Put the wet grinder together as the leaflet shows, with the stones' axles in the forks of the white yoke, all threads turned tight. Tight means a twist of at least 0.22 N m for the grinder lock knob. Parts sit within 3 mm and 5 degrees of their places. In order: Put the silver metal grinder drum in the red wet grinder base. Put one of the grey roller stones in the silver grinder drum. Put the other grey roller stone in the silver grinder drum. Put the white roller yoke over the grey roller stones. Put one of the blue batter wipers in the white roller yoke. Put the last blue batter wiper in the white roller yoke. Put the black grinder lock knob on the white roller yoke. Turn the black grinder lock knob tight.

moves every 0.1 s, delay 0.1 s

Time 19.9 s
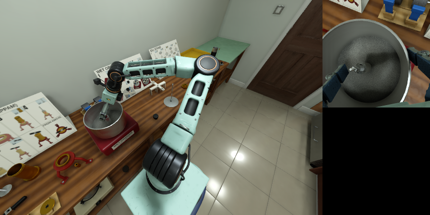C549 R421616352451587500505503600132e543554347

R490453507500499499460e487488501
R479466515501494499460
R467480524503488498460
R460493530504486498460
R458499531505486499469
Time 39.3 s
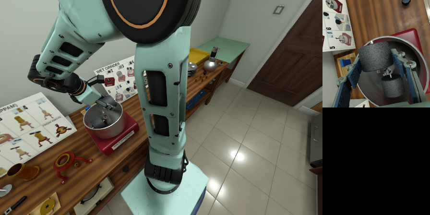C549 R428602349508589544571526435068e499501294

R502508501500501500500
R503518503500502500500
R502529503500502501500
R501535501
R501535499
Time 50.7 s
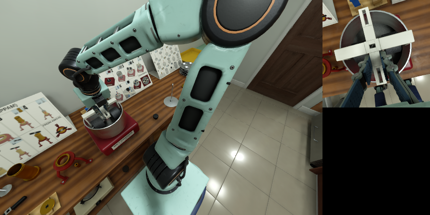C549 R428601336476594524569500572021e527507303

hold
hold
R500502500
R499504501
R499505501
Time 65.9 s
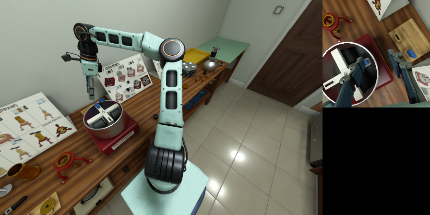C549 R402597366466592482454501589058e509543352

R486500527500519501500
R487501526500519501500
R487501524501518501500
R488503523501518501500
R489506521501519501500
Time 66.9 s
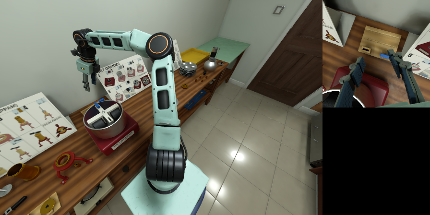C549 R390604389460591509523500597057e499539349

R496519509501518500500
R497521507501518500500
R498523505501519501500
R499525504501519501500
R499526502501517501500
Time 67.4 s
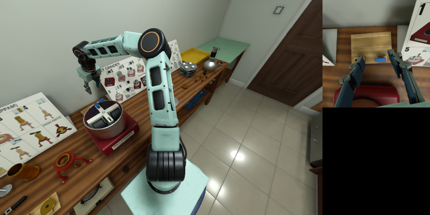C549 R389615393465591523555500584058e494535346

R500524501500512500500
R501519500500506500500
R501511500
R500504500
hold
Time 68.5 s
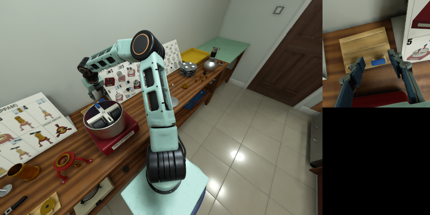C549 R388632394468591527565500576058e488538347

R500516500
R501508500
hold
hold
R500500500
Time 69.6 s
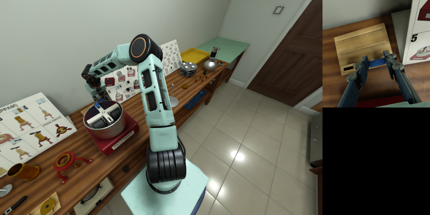C549 R388637394468590528565500576037e487539348

R500499500
R500490500
R500479500
R500466500500498500500
R500457500500495500500
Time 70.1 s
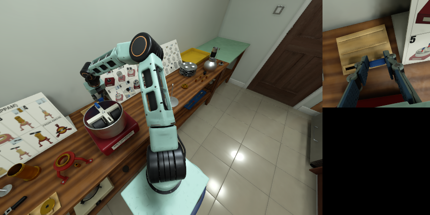C549 R388631394468590528565500576036e489536346

R500451500500489500500
R500450500500485500500
R499450500500482500500
R499450500500482500500
R499449500500482500500
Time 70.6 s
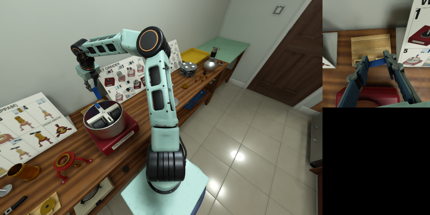C549 R388605394462590520544499590036e496534346

R500451498500482501500
R503457494500481501500
R508463490500481500500
R513471483499482500500
R517479476499483500500
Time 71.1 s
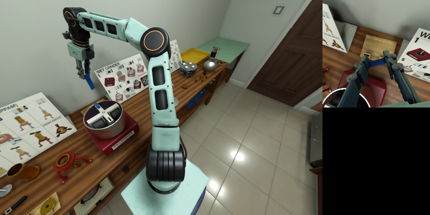C549 R390581390457590505511500599036e498535346

R522488468500482500500
R526494463500482500500
R529498461499482500500
R530500459498481500500
R531501457498481500500
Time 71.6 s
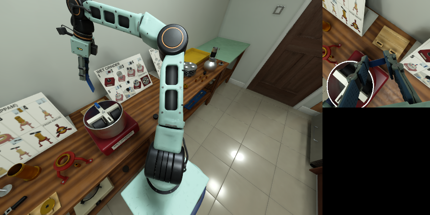C549 R403576372457590491478499598036e514533344

R531501457499481500500
R531500458499482500500
R531501458498482499500
R531501458498481499500
R530502458499481499500
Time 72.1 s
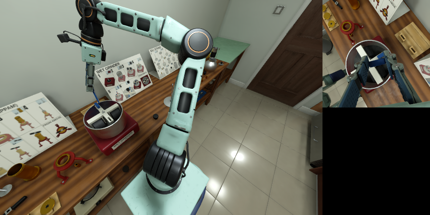C549 R420576349461589477447499585036e530536342

R527505462499483500500
R524509467499485500500
R516515479498490499500
R507518490
R501512497
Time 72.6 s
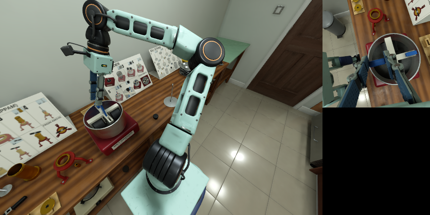C549 R432580333469589467427500569036e537542343

hold
hold
hold
R500501500
R500503500501500499500
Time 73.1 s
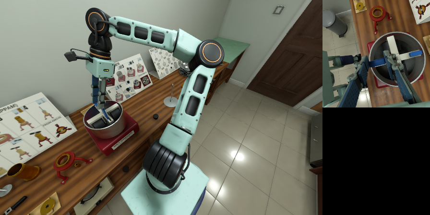C549 R432582332469589466427501569036e538543343

R501504499502500499500
R501505498503499499500
R502505498503499499500
R501505499502500498500
R501505499
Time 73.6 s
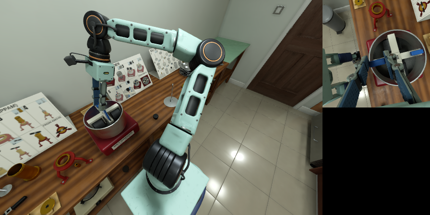C549 R433585331471591470427500568036e537541342

R500506499
R500506500
R500506500
R500506500
R500504500
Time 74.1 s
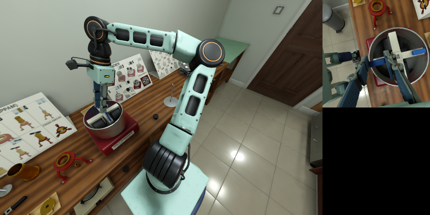C549 R433588331472591470427500568036e538542343

R500502500
hold
hold
R500509500
R500519500
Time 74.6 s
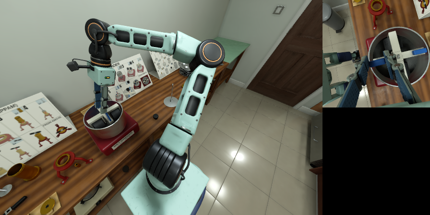C549 R433590331472591470427500568036e538543343

R499526500
R500528500
R500524500
R500520501
R500516500
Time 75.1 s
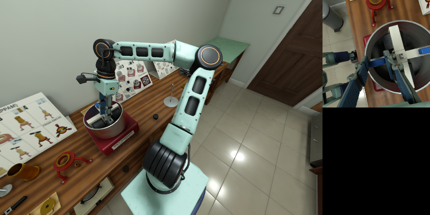C549 R433604331472591470427500568036e539547346

R500512500
R500506500
hold
hold
R500500500500500500513
hold
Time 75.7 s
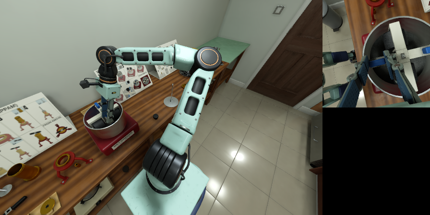C549 R432607331472591470427500568036e540548346

hold
hold
hold
hold
R501488500
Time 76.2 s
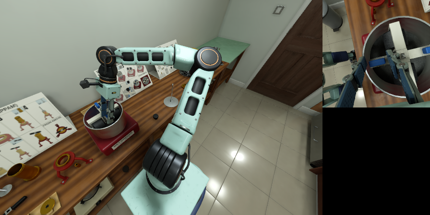C549 R432607331472591470427500568050e540549346

R503477502500499500500
R515476510502495499503
R528482521503491498500
R539490528503487497500
R543497530504486496500
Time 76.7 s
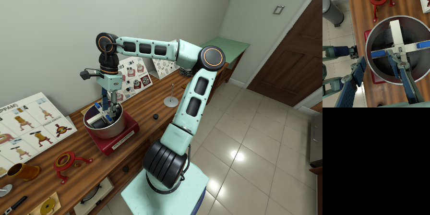C549 R441597337476592471421499561053e544549344

R545500532505485496500
R546501532506485496500
R545504532506485496500
R544507532506484496500e515502490
R542512530506483497500e515488482
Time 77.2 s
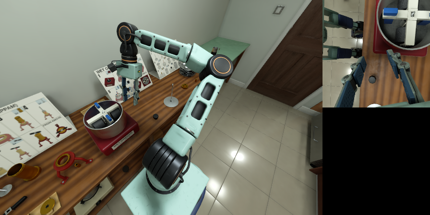C549 R465598354488596475407499538053e553554341

R539518527507483497500e514488482
R534524525508483497500e514494485
R530531522508483498500e514500487
R524537517508483499500e515510492
R519541514508483499500
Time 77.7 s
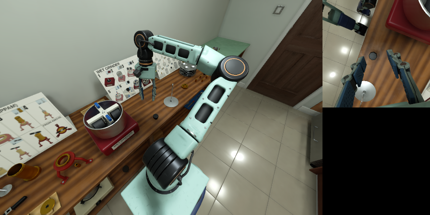C549 R484610367498599485400499507053e561553334

R513547510507483500500
R508551507507484501500
R504550503507485501500
R501545501506487501500e510526500
R500535500504492501500e505523502
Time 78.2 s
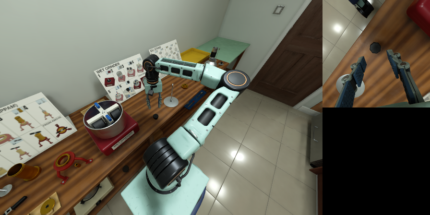C549 R489636371500600498403500476053e568567334

R500525500e503514501
R500512500501499500500
hold
R500500500500500500500
hold
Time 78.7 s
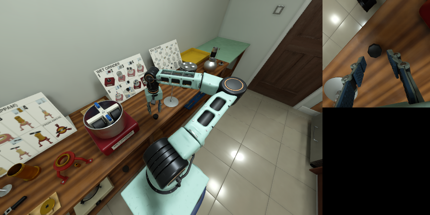C549 R489645371500600500404500471053e568571334

R500501499
R502508498
R503517497499501500500
R503524496
R502526497e504514500
R501522498e502513501
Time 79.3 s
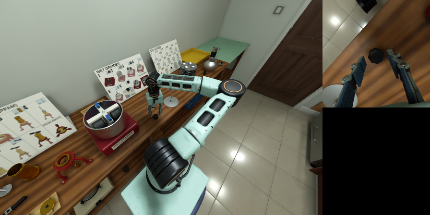C549 R490655370500600499404500472053e570575334

R501516500e501510501
R500508500
R500502500
hold
hold
R500500500500500500473
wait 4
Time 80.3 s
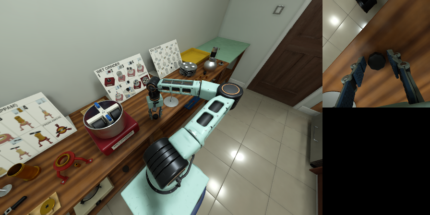C549 R490659370500600499404500472053e570578334

hold
hold
hold
hold
hold
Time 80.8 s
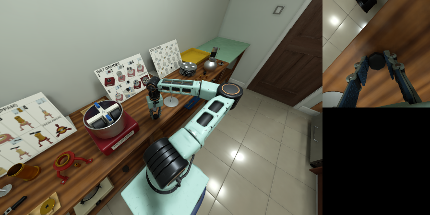C549 R490659370500600499404500472038e570578334

R500495500
R500485500
R500473500500499500500
R500462500500497500500e499481496
R500453500500493500500e499480495
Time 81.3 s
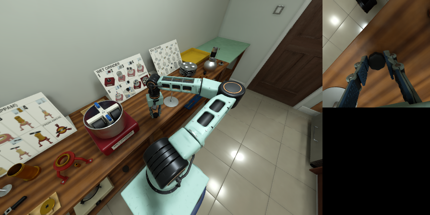C549 R490651370500600500404500471038e570572333

R500449500500490500500e498479495
R500449499500488500500e496479496
R500448499500488499500e495479497
R497448499499487499500e492480500
R493448498499486500500e489480502
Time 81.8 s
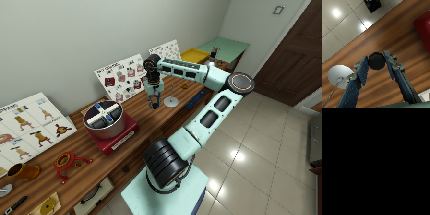C549 R490623369500600500412500453038e568561330

R487450495500485500500e485480505
R479454492500484499500
R470461489500484499500
R462468486500483500500
R457477483500484500500
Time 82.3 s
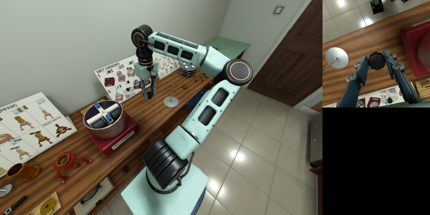C549 R479598366500600500429500430038e556550336

R453486482500485500500
R452493482499486500500
R451497481499487501500
R451500481500488501500
R451500481501488501500
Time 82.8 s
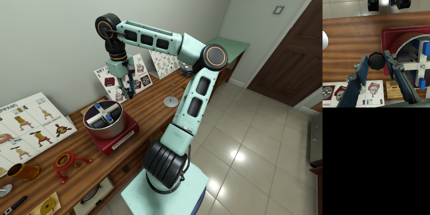C549 R454593356501600500450500413038e535544345

R451500482500488501500
R450500481500488501500
R453502482500488501500
R458505484500489501500
R468510488500491501500
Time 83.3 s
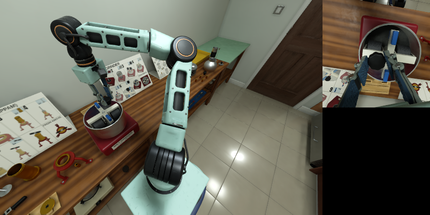C549 R428593346501600500471500404038e511542351

R482515493
R494514498
R499507500
hold
hold
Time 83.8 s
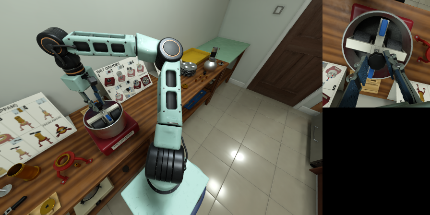C549 R420599343500600500476500403038e506544352

R501500500
R502502499
R502504499
R502504499
R503505499
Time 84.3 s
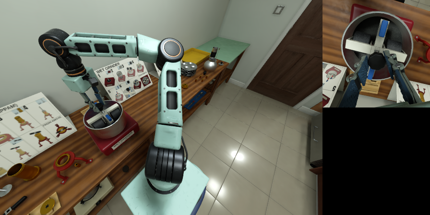C549 R421600343500600500476500403038e507544352

R503505498
R503505498
R502505499
R500500500
hold
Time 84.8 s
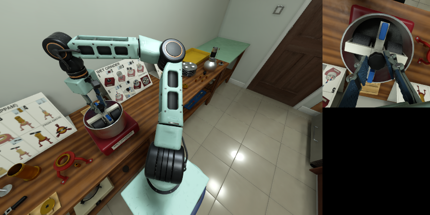C549 R422601342500600500476500403038e508544352

R500500500
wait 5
R500501500
R500502500
hold
R500502500
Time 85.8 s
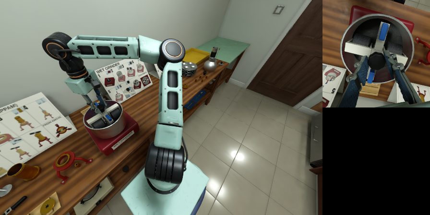C549 R422602342500600500476500403038e508544353

hold
R499501501
hold
hold
R499502501500500501500
hold
